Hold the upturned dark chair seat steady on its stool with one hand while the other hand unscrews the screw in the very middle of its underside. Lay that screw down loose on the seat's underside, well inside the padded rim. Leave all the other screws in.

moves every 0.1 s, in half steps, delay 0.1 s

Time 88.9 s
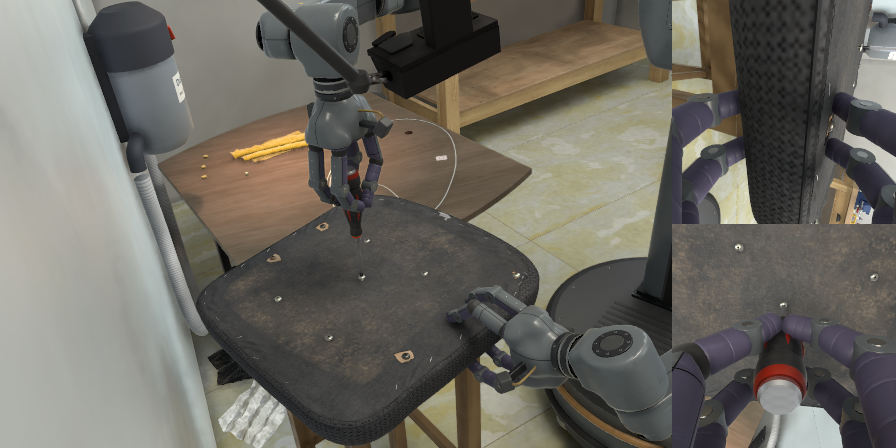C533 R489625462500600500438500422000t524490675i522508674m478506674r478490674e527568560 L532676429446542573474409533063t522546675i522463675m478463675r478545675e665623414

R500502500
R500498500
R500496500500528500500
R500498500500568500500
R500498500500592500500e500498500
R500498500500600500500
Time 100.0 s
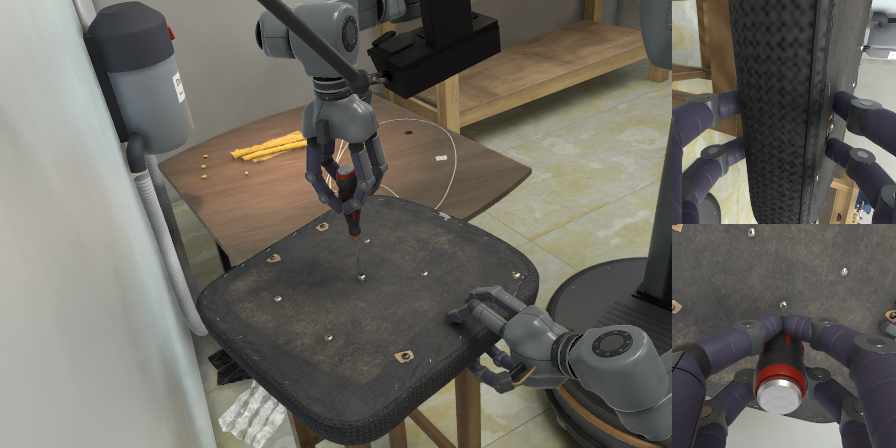C533 R489625462500600500591500459000t523490676i522508674m478506674r478490675e528572560 L532676429446542573475409533063t523546675i522463675m478464675r478545675e665623414

R500504500500400500500
R500504500500400500500
R500504500500398500500
R500504500500398500500
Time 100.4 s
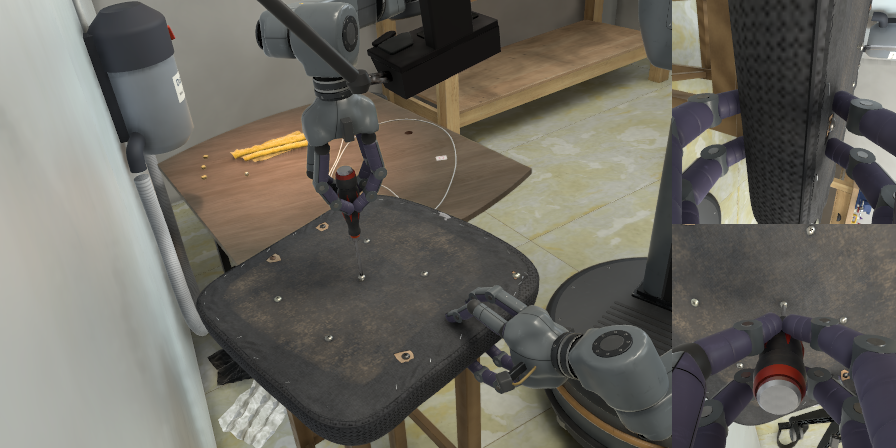C533 R489625462500600500594500533000t523490676i522508674m478506674r478490675e527571560 L532676429446542573475409533063t523546675i522463675m478464675r478545675e665623414

R500504500500400500500
R500504500500400500500
R500504500500400498500
R500504500500400498500
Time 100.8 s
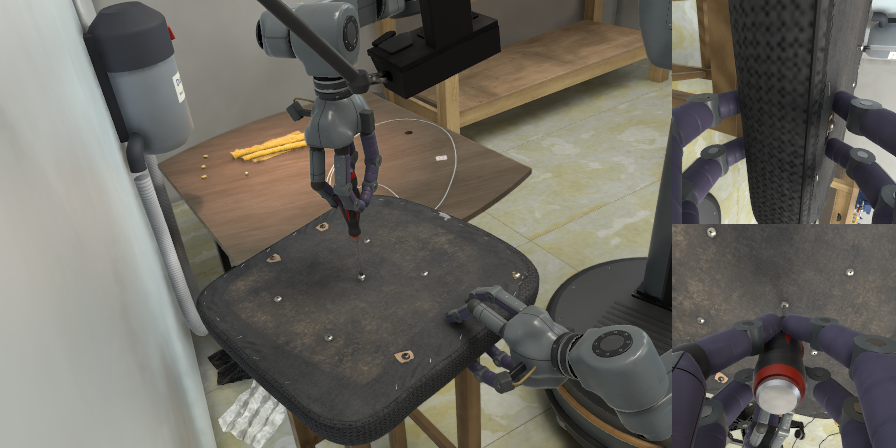C533 R489625462500600500545500589000t523490676i522508674m478506674r478490675e527570560 L532676429446542573475409533063t523546675i522463675m478464675r478545675e665623414

R500504500500400500500
R500504502500400500500
R500504502500400500500
R500504500500400500500
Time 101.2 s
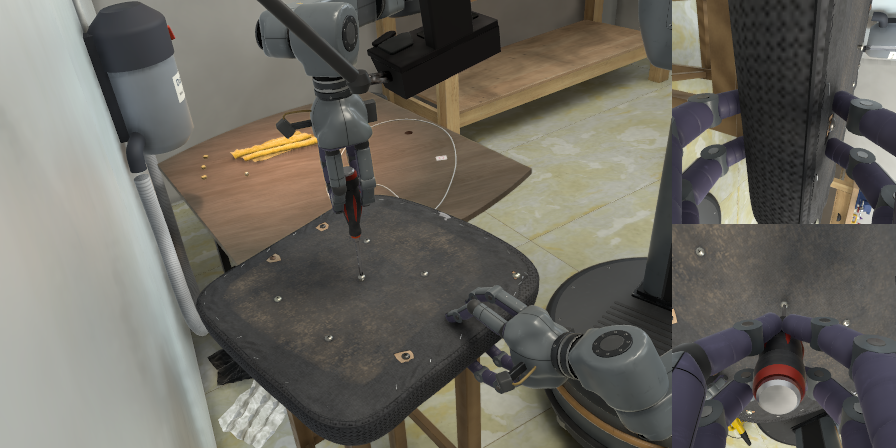C533 R489625462500600500472500596000t523490676i522508674m478506674r478490675e527570560 L532676429446542573475409533063t523546675i522463675m478464675r478545675e665623414

R500504500500400500500
R500504500500398500500
R500504502500398500500
R500504502500400500500
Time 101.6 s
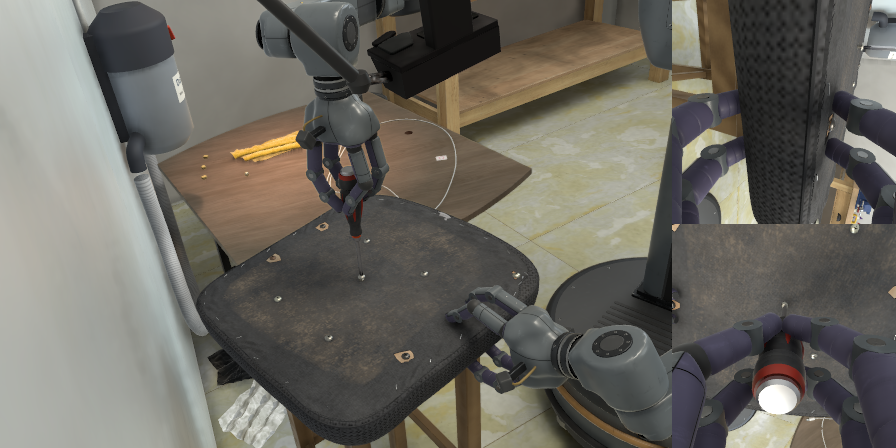C533 R489625461500600500413500550000t523490676i522508674m478506674r478490675e527569560 L532676429446542573475409533063t523546675i522463675m478464675r478545675e665623414

R498504500500400500500e498490498
R498504500500400500500
R500504500500400500500
R500504500500400500500
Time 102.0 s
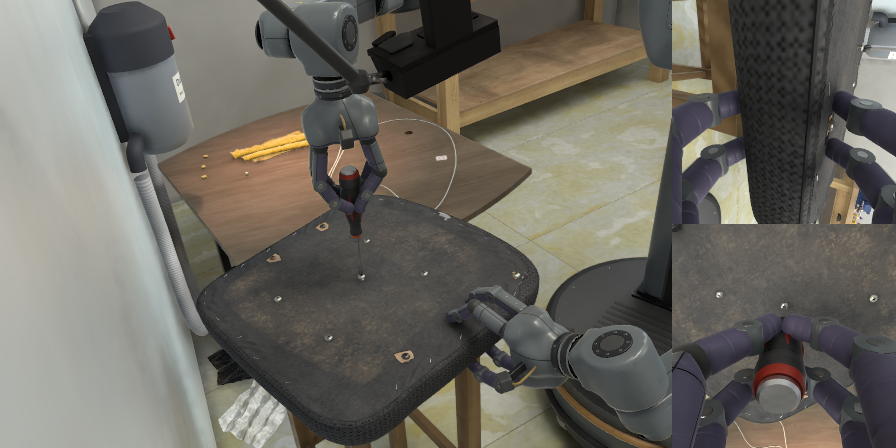C533 R489625462500600500403500476000t523490676i522508675m478506674r478490675e527568560 L532676429446542573475409533063t523546675i522463675m478464675r478545675e665623414

R498504500500400500500
R498504502500420500500
R500504502500460500500
R500504500500488500500
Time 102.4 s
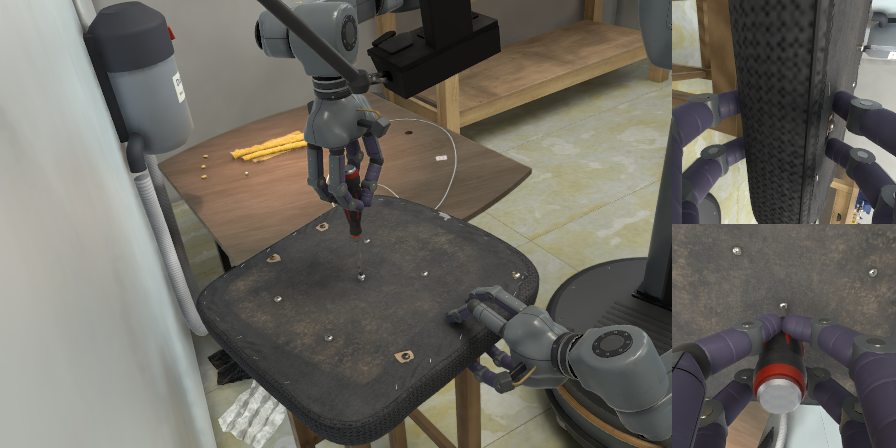C533 R489625462500600500436500423000t523490676i522508675m478506674r478490675e527567560 L532676429446542573475409533063t523546675i522463675m478464675r478545675e665623414

hold
hold
R500500500
R500498500500508500500
R500498500500544500500
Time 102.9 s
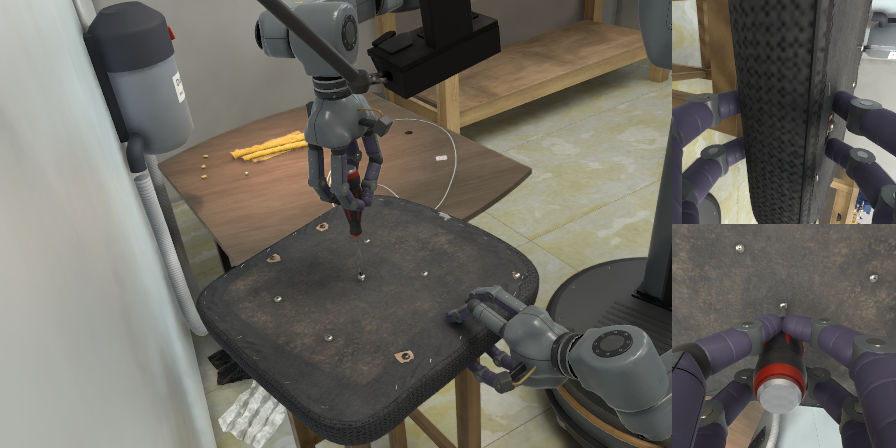C533 R489625462500600500438500422000t523490676i522508675m478506674r478490675e527567560 L532676429446542573475409533063t523546675i522463675m478464675r478545675e665623414

R500498500500580500500
R500498500500596500500
R500498500500600500500
R500498500500600500500
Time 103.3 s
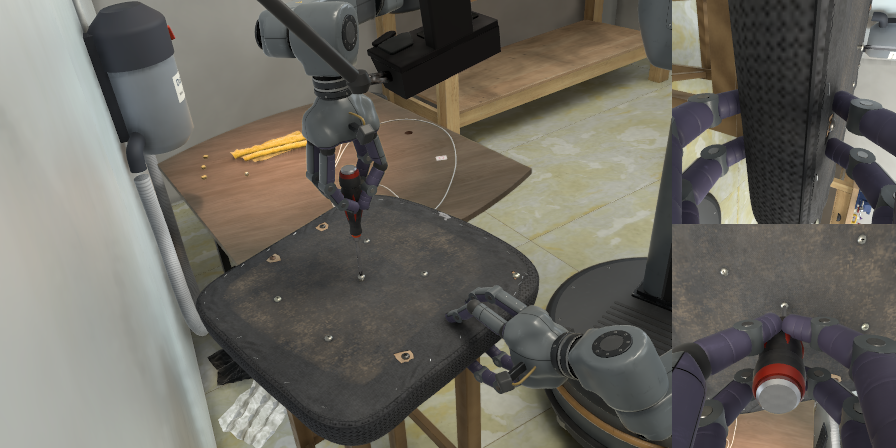C533 R489625462500600500408500462000t523490676i522508675m478506674r478490675e527568560 L532676429446542573475409533063t523546675i522463675m478464675r478545675e665623414

R500498500500600500500 Lt499469491i501543483m501543481r501452486
R500500500500600500500 Li501543483m501543481r501452486
R500500500500600500500 Li501543483m501543481r501452486
R500498500500598500500 Lt500469492i501543483m501543481r501452486
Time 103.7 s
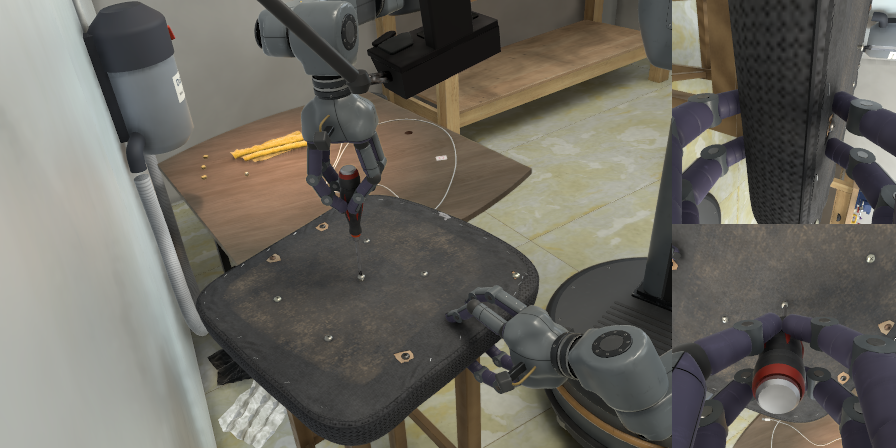C533 R489625462500600500407500536000t523490676i522508675m478506674r478490675e527569560 L532676429446542573474409533063t522546675i522463675m478463675r478545675e665623414

R502498500500598500500e500496502 Li501543483m501543481r501452486
R502500500500600500500 Li501543483m501543481r501452486
R500498500500600500500 Li501543483m501543481r501452486
R500500500502600500500 Li501543483m501543481r501452486
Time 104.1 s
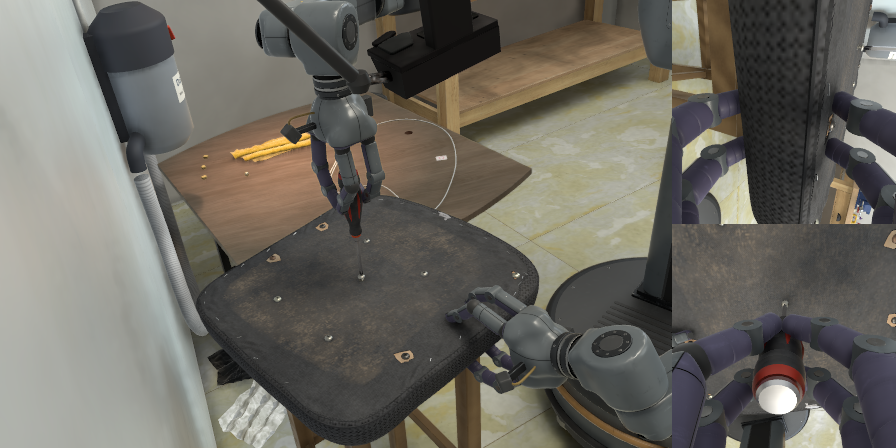C533 R489625462500600500457500590000t523490676i522508675m478506674r478490675e527569560 L532676429446542573474409533063t522545675i522463675m478463675r478545675e665623414

R500500500502600500500 Li501543483m501543481r501452486
R500500500500600500500 Li501543483m501543481r501452486
R500498500500598500500 Li501543483m501543481r501452486
R500498500500598500500 Li501543483m501543481r501452486
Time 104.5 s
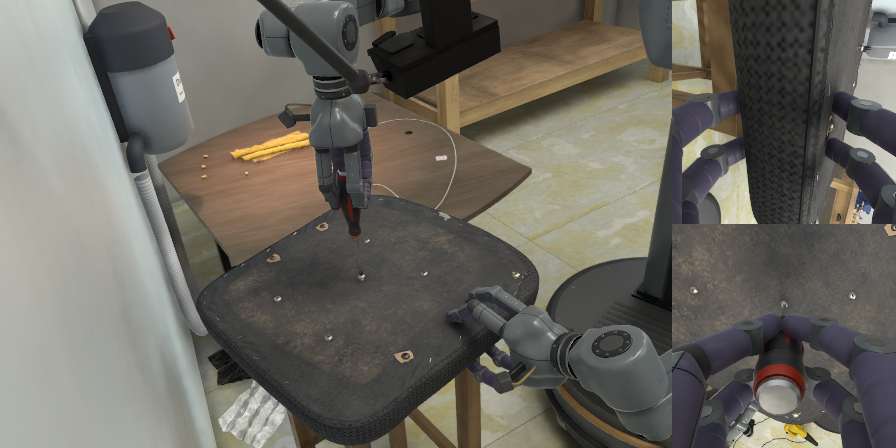C533 R489625461500600500531500595000t523490676i522508675m478506674r478490675e527570560 L532676429446542573474409533063t522546675i522463675m478463675r478545675e665623414

R500500500500600500500 Li501543483m501543481r501452486
R502500500500600500500 Li501543483m501543481r501452486
R502498498500600500500 Li501543483m501543481r501452486
R500498498500600500500 Li501543483m501543481r501452486
